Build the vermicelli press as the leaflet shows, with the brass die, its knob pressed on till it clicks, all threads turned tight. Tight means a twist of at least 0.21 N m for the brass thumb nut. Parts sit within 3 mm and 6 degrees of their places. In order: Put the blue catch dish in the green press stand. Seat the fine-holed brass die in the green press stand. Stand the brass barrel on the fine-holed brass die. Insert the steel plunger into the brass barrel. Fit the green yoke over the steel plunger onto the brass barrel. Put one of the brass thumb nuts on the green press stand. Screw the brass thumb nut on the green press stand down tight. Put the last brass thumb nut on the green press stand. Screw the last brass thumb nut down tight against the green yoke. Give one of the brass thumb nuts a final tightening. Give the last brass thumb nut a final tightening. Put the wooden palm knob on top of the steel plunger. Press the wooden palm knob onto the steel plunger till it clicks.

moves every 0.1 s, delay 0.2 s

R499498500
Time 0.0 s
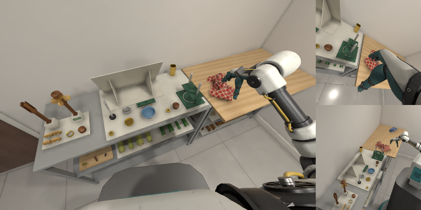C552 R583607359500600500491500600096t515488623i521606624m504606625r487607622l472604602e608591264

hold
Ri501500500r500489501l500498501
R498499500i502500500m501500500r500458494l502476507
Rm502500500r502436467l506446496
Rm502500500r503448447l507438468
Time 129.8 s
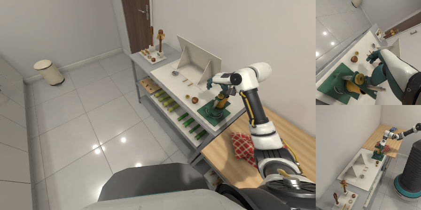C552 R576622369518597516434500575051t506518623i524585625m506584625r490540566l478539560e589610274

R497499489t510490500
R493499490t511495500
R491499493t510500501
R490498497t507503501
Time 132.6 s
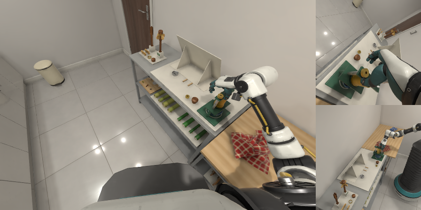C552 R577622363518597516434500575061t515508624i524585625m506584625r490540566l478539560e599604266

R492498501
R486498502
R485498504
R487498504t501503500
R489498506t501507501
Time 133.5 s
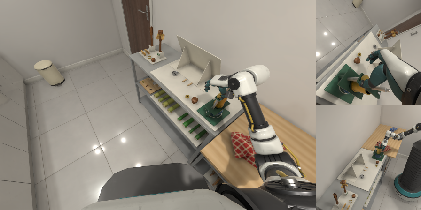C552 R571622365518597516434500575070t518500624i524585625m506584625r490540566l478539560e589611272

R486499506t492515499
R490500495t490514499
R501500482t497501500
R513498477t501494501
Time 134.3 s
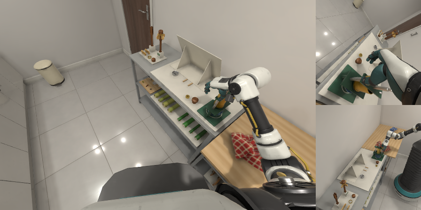C552 R572622360518597516433500574057t514513625i524585625m506584625r490540566l478539560e596608266

R511499501500458501500
R512499501499459501500
R511499500500461500500
R506499500500473500500
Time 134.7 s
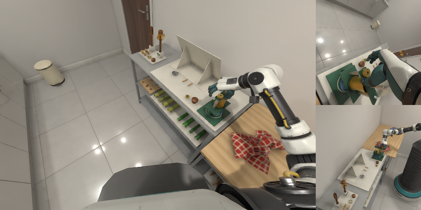C552 R577623360509597523406501534060t515510624i524585625m506584625r490540566l478539560e604596268

R501499499
hold
hold
hold
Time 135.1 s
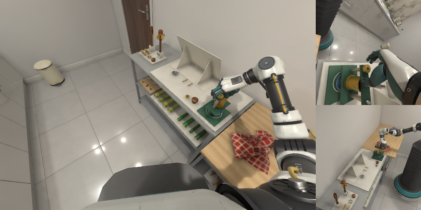C552 R580623360499597524400500497060t515510624i524585625m506584625r490540566l478539560e599597277

Rt500507500i500494500m500494500
Rt500513500i500488500m500488500
Ri500488500m500488500
Rt500511500i500488500m500488500
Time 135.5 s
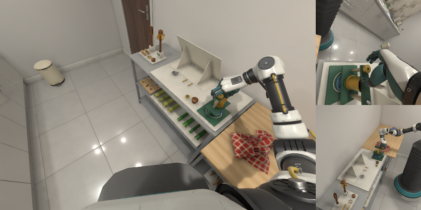C552 R580623360500597524400500497058t515511624i524584625m506583625r490540566l478539560e599597277

Rt500509500i500487500m500488500
Rt500509500i500488500m500489500
Ri500499500m500499500
R500498499500500500500t501508497i499496498m500496497l501500499
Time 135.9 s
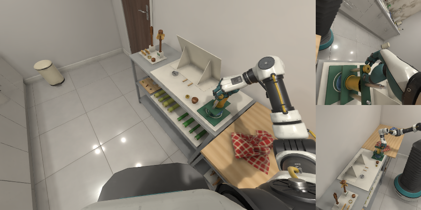C552 R580623360500597524400500498028t515525624i524568626m506568626r490540566l478539560e599597277

Rt502522492i498489496m500490494r500500497l501500498
Rt504533485i497481493m499482491l501500497
R499498499500501500500r500500497
R499498499500505500500t504533486i497479493m500480492r500500497l500500498
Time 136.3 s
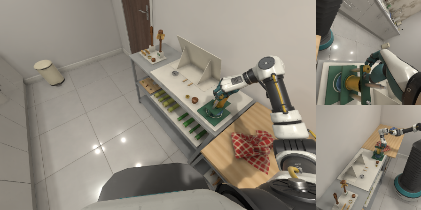C552 R580623360499597524400500497023t515528624i524566626m506566625r490540565l479539559e599597277

R499498499500509500500r500500497l500500498
R499498499501514499500r500500497l500500498
R499498498500517499500r500500497l501501498
R499498498500519499500
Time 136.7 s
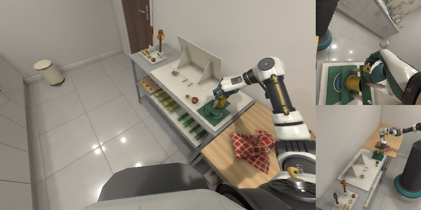C552 R580623360500597524400500503021t515529624i525565625m507565625r490540561l479540556e600597275

R499498498500519500500t505534485i495482493m498480491r500501498l500501498
R499498498501519500500
R499499499500519500500
R499498499500519499500i496481493r499501499l500501498
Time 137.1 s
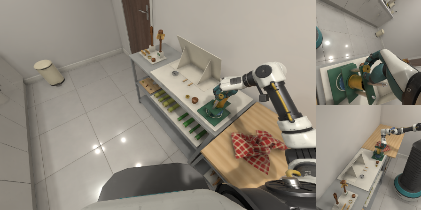C552 R580623360507597523404500528021t515529624i526564625m508565626r491540558l479541553e604595268

R499498499500519499500
R499498499501519499500
R500499499501519499500t507534485r500501499
R500499499500520499500
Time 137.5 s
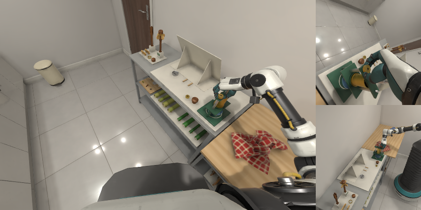C552 R580623360512597520414500551021t514529624i524564625m508565626r490541557l478542551e607594263

R500499500500520499500
R500499500500520499500
R501499500500519499500m498478489r500501499
R502499500500517499500
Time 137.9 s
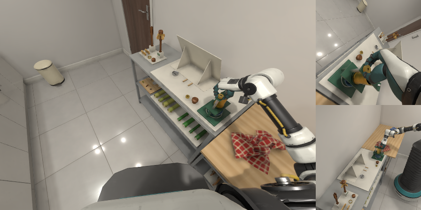C552 R580623360517597517431500572020t516529624i524563625m508566626r490542556l478542551e606597261

R502499500500514499500
hold
R502499499499504499500
Rt508533485i497483494m495477489
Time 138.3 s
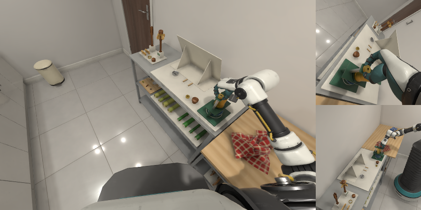C552 R580623360520597513448499585021t515529624i524563625m510566626r490543556l478542551e602603261

hold
hold
Rt504518494i498492497m497488495
Rt499500500i499500500m501500500
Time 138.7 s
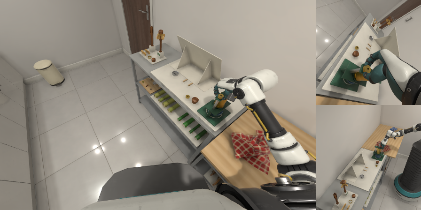C552 R580623360520597512451500587021t515529624i525563625m510566626r490543556l478542551e601604262

Rt499498500i500502500m501502500
Rt499496500i500504500m501503500
Rt500491500i499508500m499507499r500499502l500499501
R500499499500500499500t500492500i499508499r500498506l501497503
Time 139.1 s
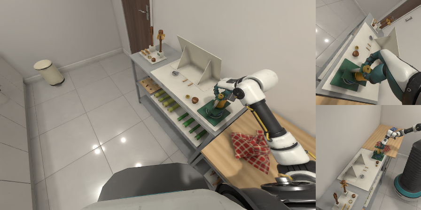C552 R580623360520597512451500587025t515528624i525566626m511569626r490543556l478542551e601604262

Rt501495501i498507500m496504499r500499504l501498505
Ri499502500m497500500r500499503l500499504
R498499500500490500500i500499500m497498500r500499505l500500502
R499499500500473500500t500501500m499498500l500500503
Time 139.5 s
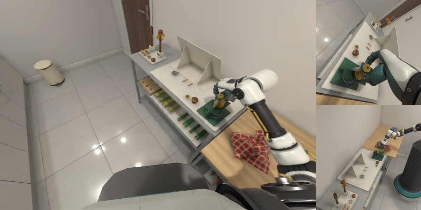C552 R580623360521597512451500587040t514520624i524575625m509575625r490541560l479539554e600604262

R501499499500459500500r500500504
R502498499500453500500l500500503
R501497500500456501500r500500501
R499497500500471501500
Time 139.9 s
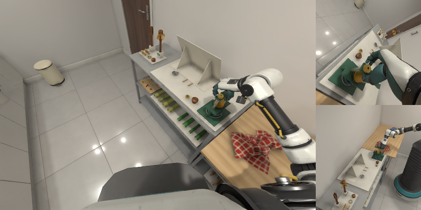C552 R580623360517597517427501568039t515520625i524574625m506574625r490540565l479539557e606596261

R497498500
hold
hold
R500498499
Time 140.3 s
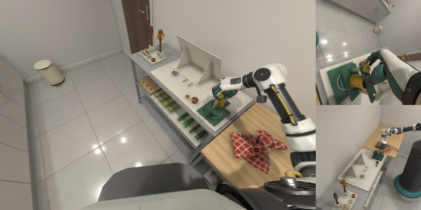C552 R580623360508597523405500532038t515520625i524574625m506574625r490540566l478539559e605594267

hold
hold
R500499500
R500499500
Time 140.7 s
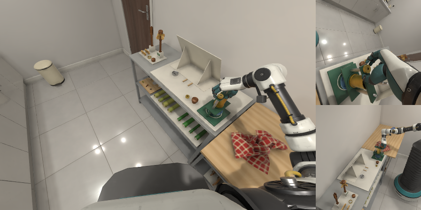C552 R580623360508597523405500532038t515520625i524574625m506574625r490540566l478539559e605594267

hold
hold
Rt500507500i500494500m500493500
Rt500512500i500489500m500488500
Rt500512500i500489500m500488500
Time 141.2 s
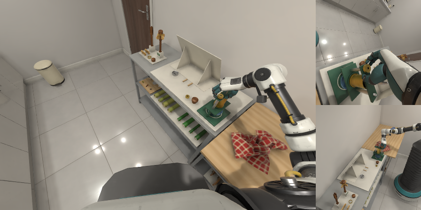C552 R580623360508597523405500532038t515521625i524574625m506573625r490540566l478539559e605594267

Rt500502499i499500500m500498499
Rt501514495i498496498m499494496r500500498l501500499
Rt503528488i498489496m499488493r500500497l501500497
R500499499500501500500t504534485i498484494m499483492
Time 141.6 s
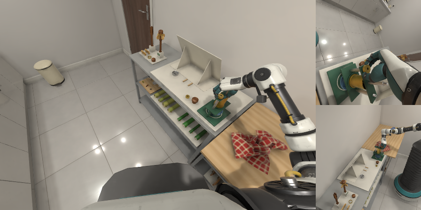C552 R580623360508597523405500532025t515527625i524568626m507567626r490540566l478539559e605595267

R499498500500505500500t504531486i498483494r500500497
R498498500500509500500t503532486i497481494m500480492r500500497l500500498
R498498500500513499500l501501498
R498498500501516499500r500500497l501501498
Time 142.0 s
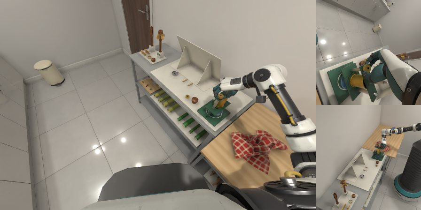C552 R580623360508597522407500536021t516531623i524567625m506567625r491540562l479539556e605594267

R499498500501518500500t504533485l500501498
R499498501500518500500t506533485i498483495r500501497l500500498
R500498501500519499500
R500498501500519499500t509533485i497484495m498480491r499501498l500501498
